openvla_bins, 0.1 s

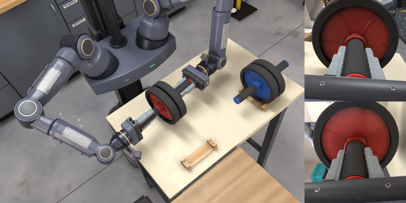R -4 53 1112, 73 -61 31, 15 58 80, 30. L 106 -40 1159, -73 61 -31, -67 -54 51, 30. Camera 1037, -15 -58 -80

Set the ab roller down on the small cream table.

129 131 132 128 128 128 1 129 131 132 128 128 128 0
